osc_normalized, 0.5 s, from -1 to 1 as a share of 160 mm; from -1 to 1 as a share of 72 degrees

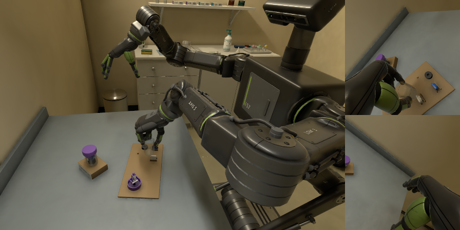R 550 -215 998, 0 0 -100, 100 0 0, 96, tips 15 -12 123, 21 106 124, 4 106 125, -13 107 122, -28 104 102. L 467 10 847, 1 0 -100, -95 32 0, 17, tips 16 -25 124, 16 -69 125, 7 -44 64, -10 -41 57, -22 -42 51. Base. Camera 500 518 1272, -18 -83 -53, -98 18 5

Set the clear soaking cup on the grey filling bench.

[-0.003, 0.010, 0.004, 0.000, 0.000, 0.000, -1.00, 0.000, 0.000, 0.000, 0.000, 0.000, 0.000, 0.000, 0.000, 0.000, 0.000, 0.000, 0.000, 0.000, 0.000, 0.000, -0.327, 0.608, -0.055, -0.004, -0.003, -0.427, 0.96, 0.000, 0.000, 0.000, 0.000, 0.000, 0.000, 0.000, -0.006, -0.004, 0.001, -0.008, -0.008, 0.000, 0.000, 0.000, 0.000, 0.000, 0.000]
